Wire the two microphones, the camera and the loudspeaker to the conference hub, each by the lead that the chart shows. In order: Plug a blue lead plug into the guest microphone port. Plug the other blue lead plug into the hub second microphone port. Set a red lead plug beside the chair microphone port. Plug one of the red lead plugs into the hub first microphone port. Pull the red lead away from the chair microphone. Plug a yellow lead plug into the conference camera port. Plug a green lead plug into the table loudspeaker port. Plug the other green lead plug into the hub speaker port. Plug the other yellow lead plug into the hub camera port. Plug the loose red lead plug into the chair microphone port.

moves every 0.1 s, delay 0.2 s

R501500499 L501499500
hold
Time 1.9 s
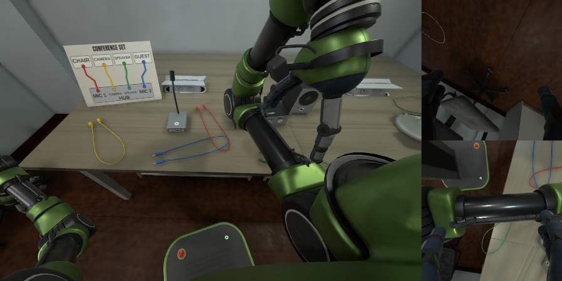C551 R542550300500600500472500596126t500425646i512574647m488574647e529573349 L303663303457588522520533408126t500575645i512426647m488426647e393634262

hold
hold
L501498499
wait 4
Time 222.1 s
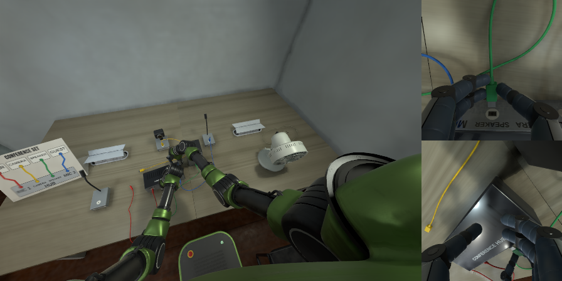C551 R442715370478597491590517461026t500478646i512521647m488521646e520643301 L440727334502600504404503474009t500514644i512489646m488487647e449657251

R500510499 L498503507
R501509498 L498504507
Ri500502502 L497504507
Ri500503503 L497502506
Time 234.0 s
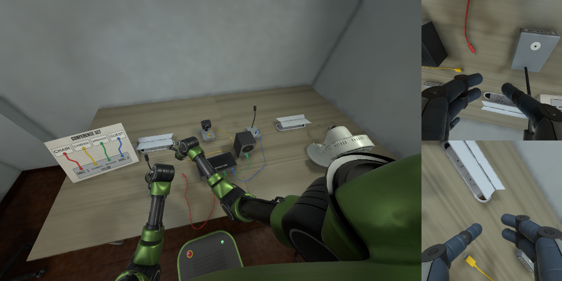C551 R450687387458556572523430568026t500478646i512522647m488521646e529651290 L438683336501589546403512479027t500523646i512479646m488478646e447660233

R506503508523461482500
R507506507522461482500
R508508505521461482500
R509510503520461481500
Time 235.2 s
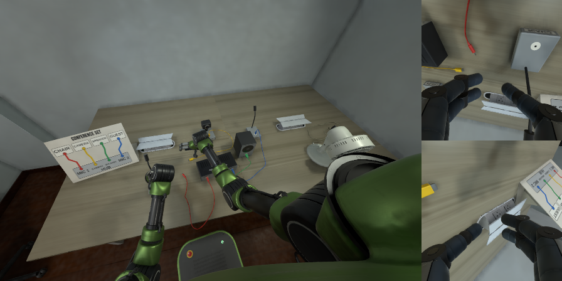C551 R459697390426566511437436457026t500478646i512522647m488521646e530647300 L438683336501589546403512479027t500523646i512479646m488478646e447660233

R513513495514459479500
R512512496514459479500
R510511497514459479500
R509509498514459479500
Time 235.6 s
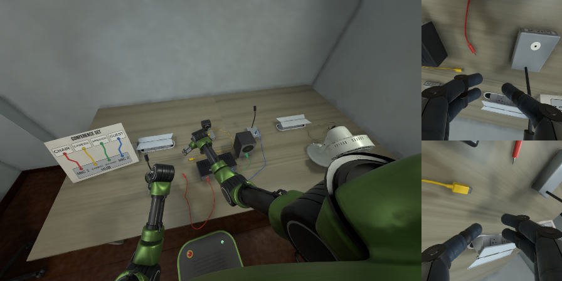C551 R464703388445583491456462419026t500478646i512522647m488521646e528645303 L438683336501589546403512479027t500523646i512479646m488478646e447660232

R507507500514460479500
R505505502515460479500
R503503502514464481500
R502502502512468483500
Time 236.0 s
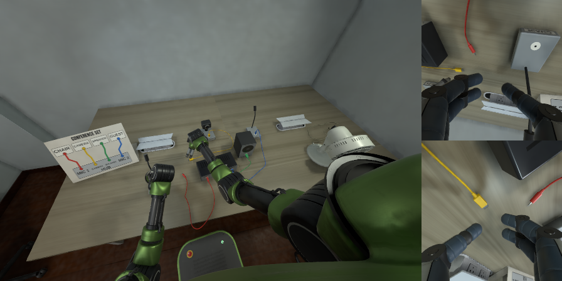C551 R468707387475596485496484401026t500478646i512522647m488521646e525643304 L438683336501589546403512479027t500523646i512479646m488478646e447660232

R501500502509476488500
R500500502506484492500
R500499501503492496500
hold
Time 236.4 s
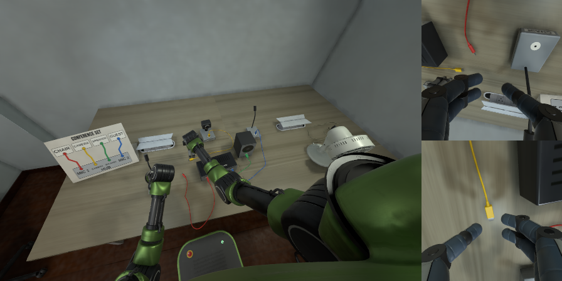C551 R469708389498600494530495405026t500478646i512522647m488521646e523643303 L438683336501589546403512479027t500523646i512479646m488478646e447660233

R500499499501499499500
hold
R500499499500500500500
R501500499
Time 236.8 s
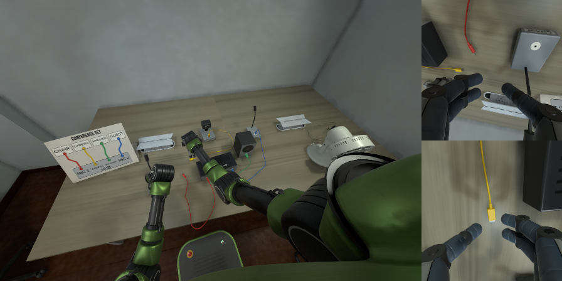C551 R469708389502600496535496406026t500478646i512522647m488521646e522643303 L438683336501589546403512479027t500523646i512479646m488478646e447660232

R501505499
R501511499
R500521499
R500528498
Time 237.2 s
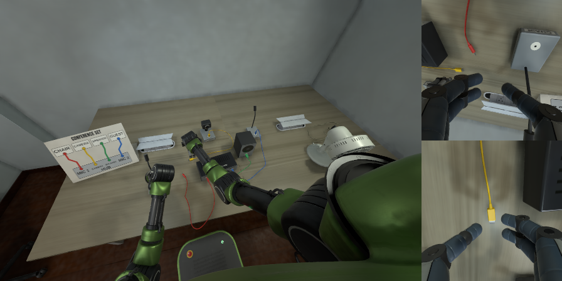C551 R469709389501600496535496406026t500478646i512522647m488521646e522643303 L438683336501589546403512479027t500523646i512479646m488478646e447660233

R500530498
R501526498
R501521498
R501516498
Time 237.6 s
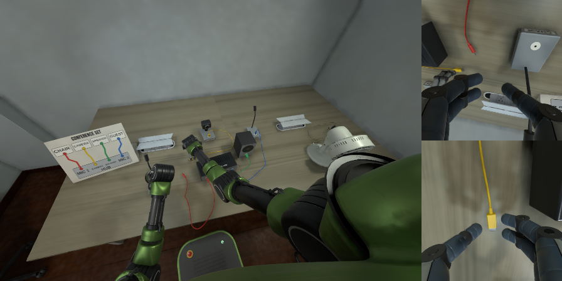C551 R469719389502600496535495406026t500478646i512522647m488521646e521641305 L438683336501589546403512479027t500523646i512479646m488478646e447660232

R501512499
R501508499
hold
hold
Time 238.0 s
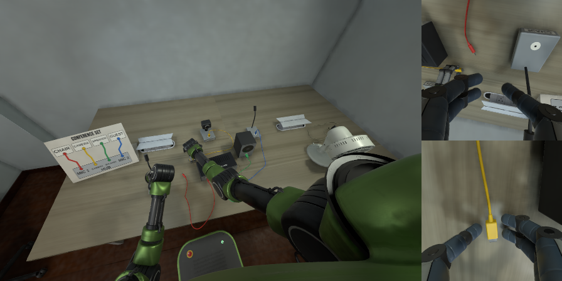C551 R469725389501600496535496406026t500479645i512522647m488521646e520639307 L438683336501589546403512479027t500523646i512479646m488478646e447660233

hold
Rt500503500i500496500m500496500
Rt500504500i500495500m500495500
R501503497i500495500
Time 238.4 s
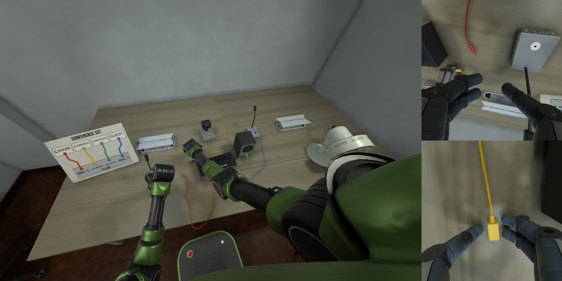C551 R468725389501600497535497406024t500480645i512521647m488520646e520639307 L438683336501589546403512479027t500523646i512479646m488478646e447660233

Rt500504500i500495500m500495500
Rt500504501i500495500m500495500
Ri500495500m500495500
Rt500498501i500498500m500500499
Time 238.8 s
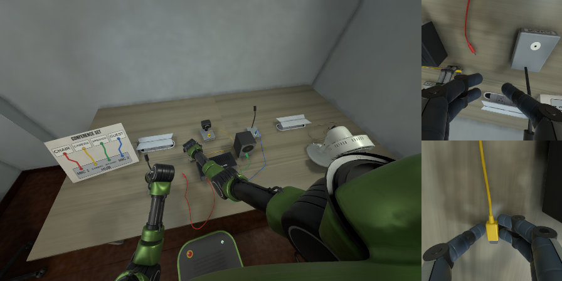C551 R468725389501600497535497406014t500484645i512515647m488515647e520639307 L438683336501589546403512479027t500523646i512479646m488478646e447660233

Rt500503498i500497498m500497498
Rt500507496i500494497m500494497
Rt500511496i500492497m500492498
Rm500492498
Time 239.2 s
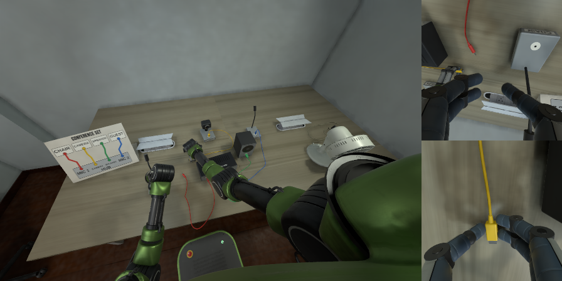C551 R468725389501600497535497406012t500484644i512514646m488514646e520639307 L438683336501589546403512479027t500523646i512479646m488478646e447660233

hold
Rt500508497i500492497m500492497
R502501497
R502499498
R502495498
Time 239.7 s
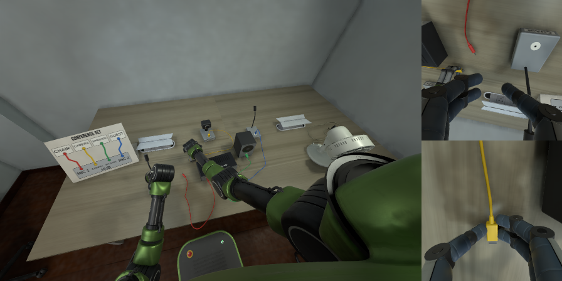C551 R468725389501600497535496406011t500486644i512514646m488514646e520639307 L438683336501589546403512479027t500523646i512479646m488478646e447660233

R501490498
R501480499t500505499i500495498m500495498
R500472499
R500465499
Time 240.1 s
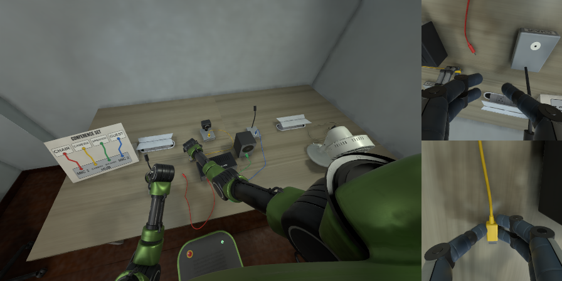C551 R469722388501600496535496406011t500485644i512514646m488514646e521641305 L438683336501589546403512479027t500523646i512479646m488478646e447660232

R501463499
R501468499
R501477499
R501488499
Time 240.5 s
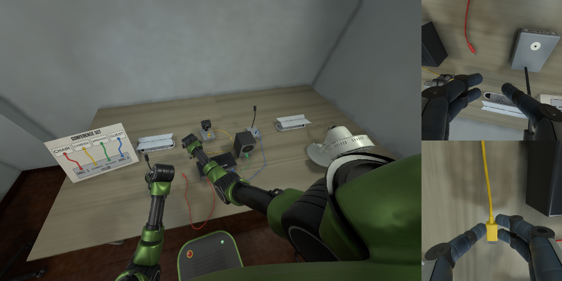C551 R469710389501600496535496406011t500485645i512514646m488514646e522643303 L438683336501589546403512479027t500523646i512479646m488478646e447660233

hold
R500498499
hold
hold
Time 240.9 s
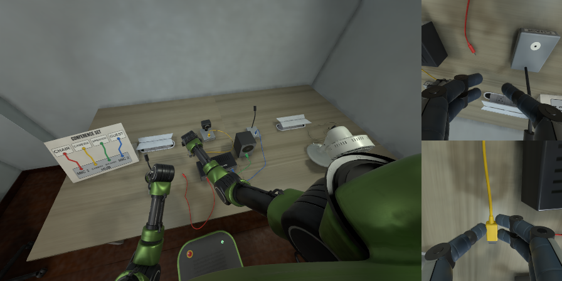C551 R469707388501600496535496406011t500485645i512514646m488514646e522643303 L438683336501589546403512479027t500523646i512479646m488478646e447660232

hold
hold
R503497497500501500500 L503500503502498498500
R506494494501504500500 L506501507504496495500
R511489489502507500500 L511503514506493490500
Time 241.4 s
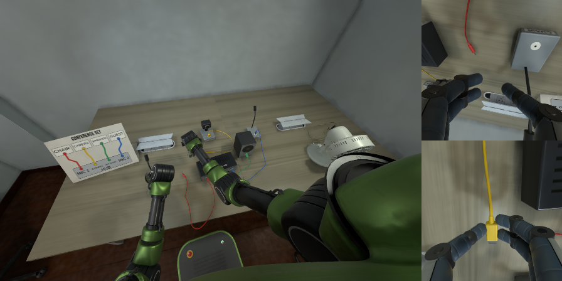C551 R469707388501600496535496406011t500485645i512514646m488514646e523643302 L438683336501588547403513478027t500523646i512479646m488478646e447660233

R514485485502511501500 L516504519509491485500
R520481479503515501500 L521505525511487480500
R524479475503519501500t500507498i500494498m500494498 L524505529513483476500
R527481471503522501500t500508497i500493498 L524504532513479473500
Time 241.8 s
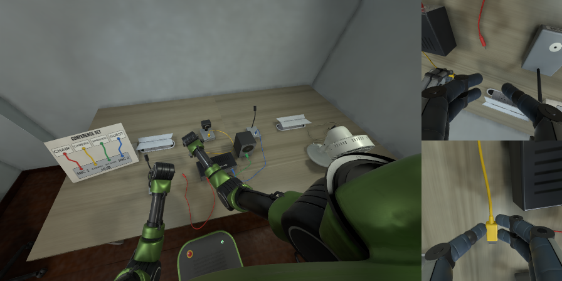C551 R474702384500600498523498403011t500485645i512514646m488514646e527648296 L444685343510582556410531470027t500523646i512479646m488478646e447659235

R529485470503525502500t500509496i500492497m500493497 L523504531512477472500
R531491468502528503500 L521504529510476471500
R532495467502530504500i500491497m500492497 L520503527509475470500
R532498465502531505500t500508497 L517503524506474469500
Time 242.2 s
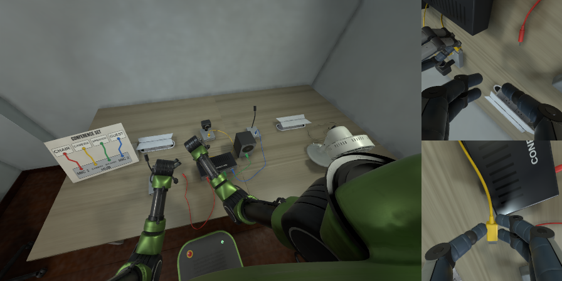C551 R483696373497600503493503400011t500486644i512514647m488514646e534654285 L452686355518568571436563456027t500523646i512479646m488478646e447659240

R532500465502531505500 L515503522504473469500
R532502465501531505500 L513504520501472469500
R532504465501531504500 L512505518499472469500
R531507465501530503500 L511506515497471469500
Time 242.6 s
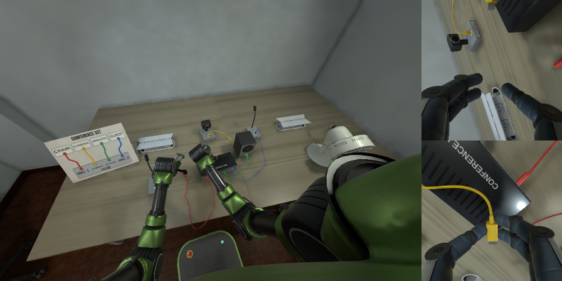C551 R495696361492599507456503410011t500486644i512513647m488514646e541658273 L458687364516557581482582446027t500523646i512479646m488478646e447658244

R530509466501528502500 L510507513495471469500
R528512467500526500500 L510509510492471469500
R526515468499525499500 L510509508490471468500
R523518473498522498500 L511510506487471468500
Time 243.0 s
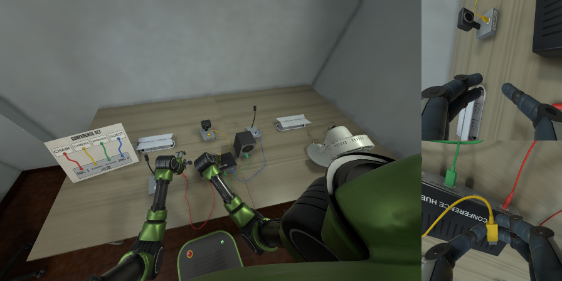C551 R505699349492599512427502431011t500486644i512513647m488514646e549660263 L461690370508557582534576444027t500523646i512479646m488478646e447657249

R520521478496519498500t500507498i500492497 L512511503485471468500
R516524486494516497500t500505499i500494497m500494498 L514510501483472468500
R513526491493513497500 L516510498481473468500
R509524496493509497500 L518508497479473468500
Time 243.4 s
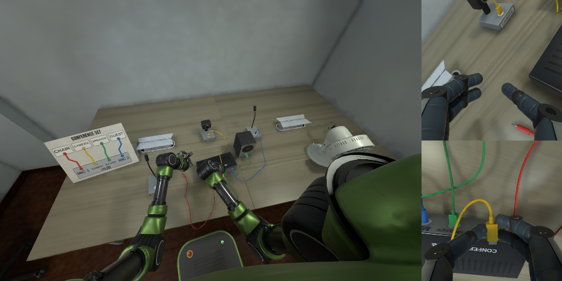C551 R513707341497600509413502451011t500485645i512513647m488514646e552660259 L466694371504569572577544454027t500523646i512479646m488478646e447656253

R506521499494507497500i500494498 L519507495476474469500
R503516500495505498500 L522504493474475468500
R502511499 L524501492473476468500
R501505499498501499500 L525497490472478468500
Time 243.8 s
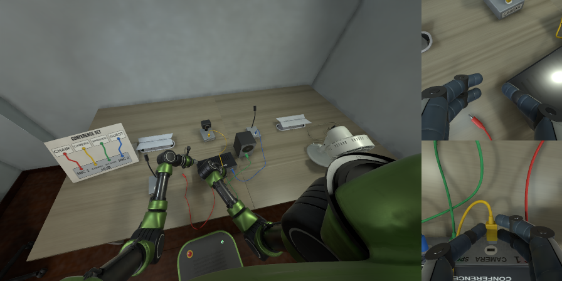C551 R516715340501600502408502460011t500485645i512513646m488514646e549660262 L473698370513584553597498478027t500523646i512479646m488478646e447655258

R501502499 L525494490472480469500
L523492491474483472500
L520492492478486476500
L515492494483490482500
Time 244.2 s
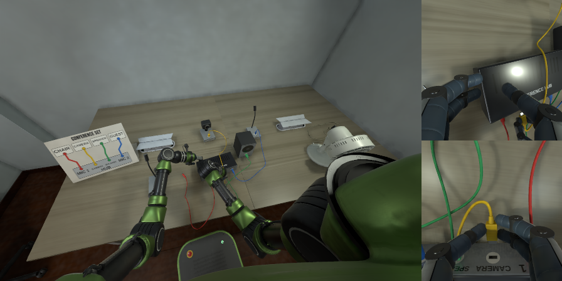C551 R516717340502600500408502461011t500485645i512513646m488514646e549660263 L482697366536589528591459511027t500523646i512479646m488478646e446653262

L511494496489493488500
L506497497494496494500
R500499499
hold
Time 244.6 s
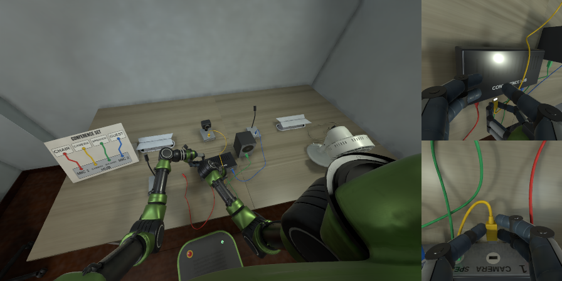C551 R516717340502600500408502461011t500485645i512513646m488514646e549660263 L487694364549585518581447528027t500523646i512479646m488478646e446653263

L500499499
hold
L500500499
R499498502501501500500 L502506500
R498497504 L504513500500501499500
R496496507501502499500 L506520501
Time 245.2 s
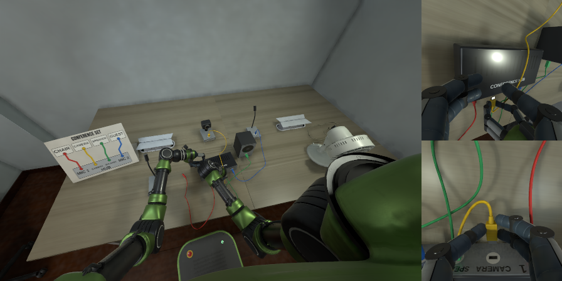C551 R516716340502600500408502461011t500485645i512513646m488514646e549660263 L487695364550585518580447528027t500523646i512479646m488478646e446653263

R495496509500502498500 L507524501
R495496510500502498500 L506522501
R495497509 L504519501
R497500508501501499500 L502514500
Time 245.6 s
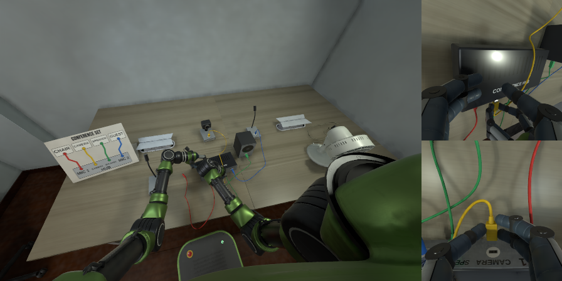C551 R514715343503600500407503463011t500485645i512513646m488514646e546659267 L489702365551585517580447527027t500523646i512479646m488478646e447652265

R498503507 L502511499
R499505506 L501508499
R499505506
R498503506 Li500495502m500496502
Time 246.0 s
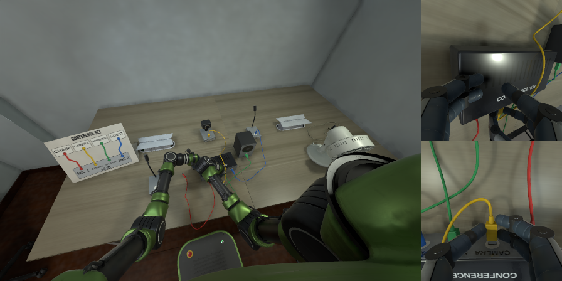C551 R513716347505600501407505464011t500485645i512513646m488514646e545659270 L490706366550585518580447527024t500523646i512482645m488482645e447651266

R498500505 Li500494503m500494503
R499499504t500508497 L502505499i500493503m500493503
Rt500509496i500492497m500494498 Li500492503m500492503
Rt500510496m500493498 Li500492503m500492503
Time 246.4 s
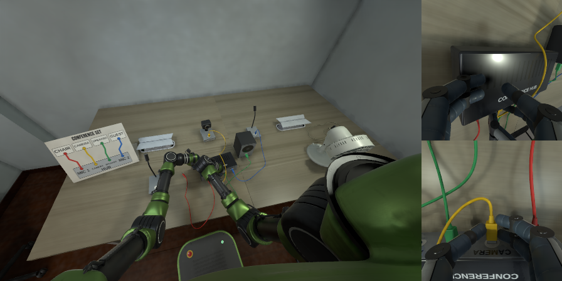C551 R513717348505600501407505464011t500485645i512514646m488513646e544659271 L490706366550585518580447527023t500523646i512483645m488483645e447651267

Ri500491497 Li500491503m500491503
Rt500509497
Rt500511496i500489496m500490497 Li500490503m500490503
R499499505501499500500t500517492i500484493m500485494
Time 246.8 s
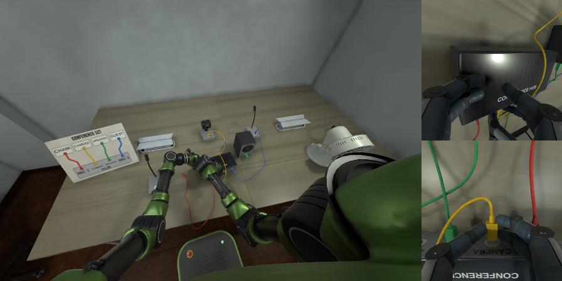C551 R513717349505600501407505464011t500486644i512514647m488514646e543659272 L490706366550585518580447527024t500523646i512482646m488482646e447651267

R498499506t500518491i500483492m500484493 Li500489504m500489504
R497499508502498500500i500482492 Lm500488504
R497499509 Li500488503
R497498509502498500500 Lm500488503
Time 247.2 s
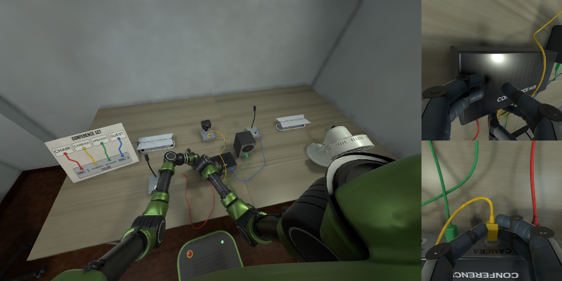C551 R513717349505600501407505464010t500487644i512514646m488513646e543658272 L490706367550585518580447527024t500523646i512481646m488481646e447651268

R497497508502499500500i500483493
Li500488503
R496499507 Lm500488503
R497500508
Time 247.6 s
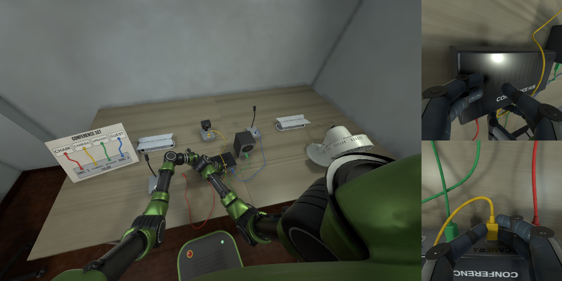C551 R512717350506600501408506462010t500487644i512514646m488513646e543658273 L490706367550585518580447527025t500523646i512480647m488480647e446651268

R498501508 Lm500487502
R498499508 Li500488502
R499498508
R499498505 Li500487502
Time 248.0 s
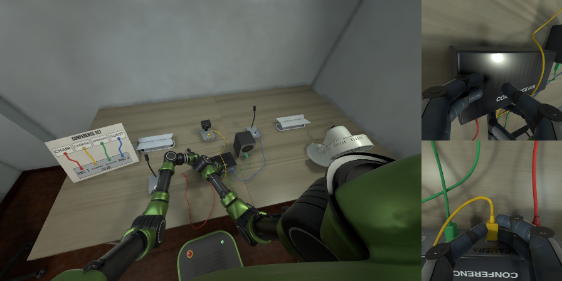C551 R512717350506600502408506462010t500487644i512514647m488513646e543658273 L490705367550585518580447527026t500523646i512480647m488480647e446651268

R500498501 Lm500487503
R500498499 Li500487503m500486503
R500499498
R500499498 Li500486503
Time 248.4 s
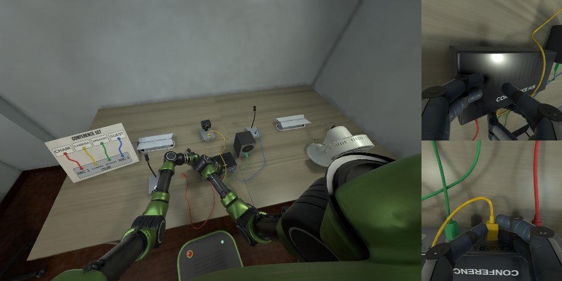C551 R513717350505600502408506462009t500487644i512514646m488513646e543659272 L490706366550585518580447527026t500523646i512480646m488480646e447651267

hold
Lm500485503
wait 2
Rt500509496i500492497m500492497
Rt500499500i500499500m500499500 Li500485503
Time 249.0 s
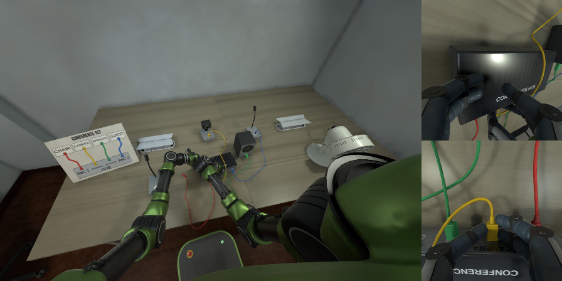C551 R513717349505600503408506462009t500487644i512513646m488513646e543659271 L490706366550585517580447528026t500523646i512480646m488480646e447651267

Rt500499500i500501500m500501500 Lm500485503
Rt500498500i500503500m500503500 Li500485504
Rt500497500i500504500m500504500 Lm500484504
Rt500495500i500506500m500506500
Rt500495501
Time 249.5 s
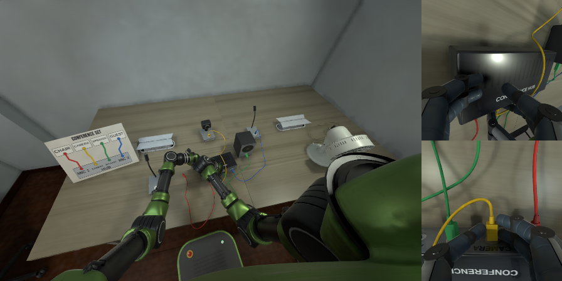C551 R513717349505600503408506462015t500484644i512515647m488516647e544659271 L490705366550585518580447527026t500523646i512479646m488479646e447651267

Li500485503
hold
hold
R500498499 L499507498
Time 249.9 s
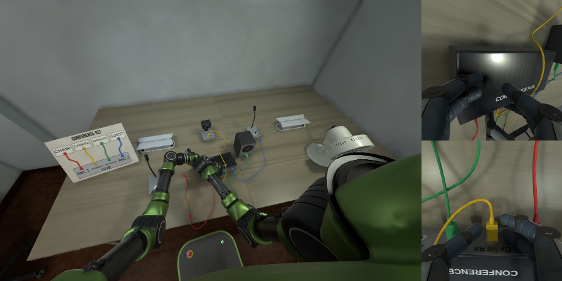C551 R513717349505600503408506462025t500479645i512521647m488521647e543659271 L490705366550585518580447527027t500523646i512479647m488479647e447651267

R500495499t500499500 L498504497m500484503
R500489498 L497498497
R499482498501500500500 L495489496
R499472496504500501500 L494478496m500487502
R500463494506500503500 L494465496i500494501m500493501
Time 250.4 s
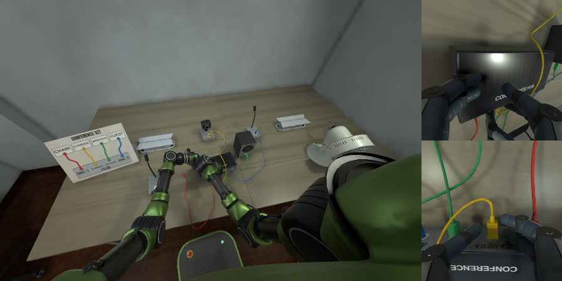C551 R513713348505600503408506462026t500478645i512521647m488521647e544659270 L489704365550585517580447527034t500523646i512472649m488472649e446652265

R502455493509500504500 L496453497i500508498m500507498
R503449493512500506500 L498446497i500512497m500512497
R503445493515500507500 L499446498i500511497m500512497
R503443493517500507500 L499450499
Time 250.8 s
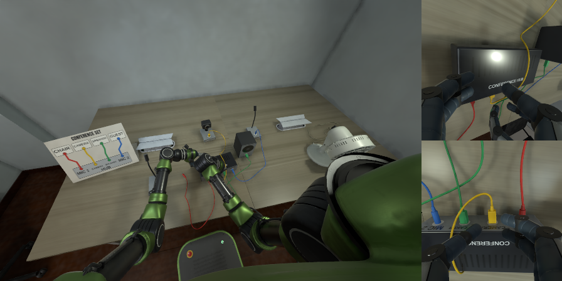C551 R513698347501599513407506463026t500478645i512521647m488521647e548659265 L488689365550585518580447527034t500523646i512472648m488471648e446653263

R502446493516500507500 L500460499
R502452494514500506500 L500471499i500502500
R501462495511500505500 L500482499i500501500m500501500
R501473496508500503500
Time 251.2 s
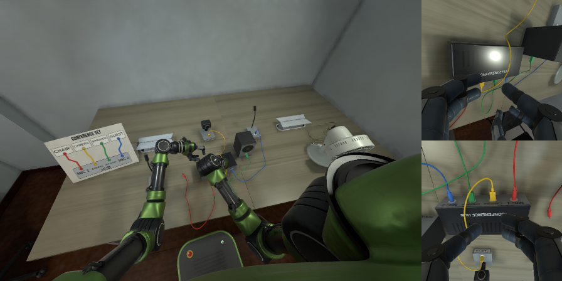C551 R513679345492594533407505464026t500478645i512521647m488521647e552660259 L488674364550585518580447528028t500523646i512478646m488478646e446652265

R501483498505500502500 L500496499
hold
R500497499
hold
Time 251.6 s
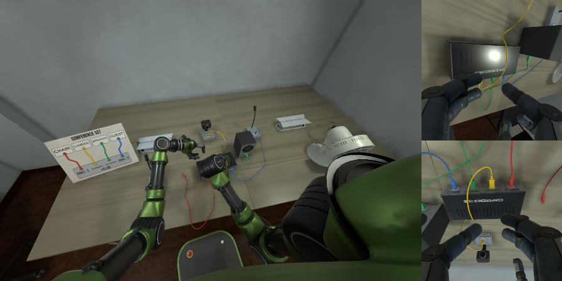C551 R514671345489591540407505464026t500478645i512521647m488521647e553660257 L488672364550585517580447528027t500523646i512479646m488479646e446652265

hold
Lt500502501i500498501m500497501
Lt500515504i500485504m500485504
Lt500534504i500469504m500469504
Lt500544500i500455500m500456500
Lt500534497i500466497
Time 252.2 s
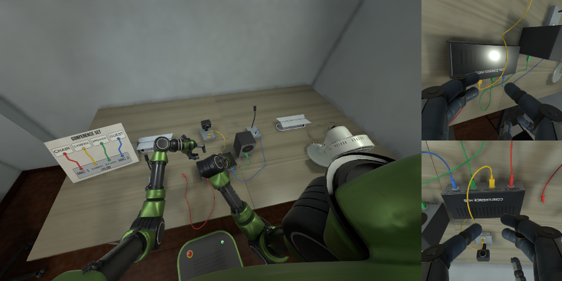C551 R514671344489591540407505464026t500478645i512521647m488521647e553660257 L488672364551585517580447527056t500538650i512464650m488464650e446652265

Lt500522495i500477495m500476495
Lm500489497
hold
hold
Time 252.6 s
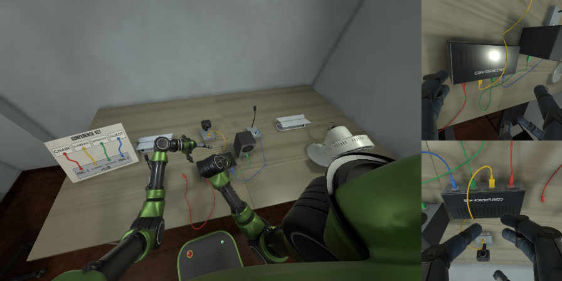C551 R514671344489591540407505464026t500478645i512521647m488521647e553660257 L488672364551585517580447527126t500574646i512428647m488428647e446652265

R502499500501500500500 L500502499502503503500t500492500i500508500m500508500
R505499500 L499506499505506506500t500488500i500512500m500512500
R509499501502501500500 L497511499510512512500t500488500i500511500m500511500
R512499501503501499500 L494516498515517517500t500489499i500511499m500510499
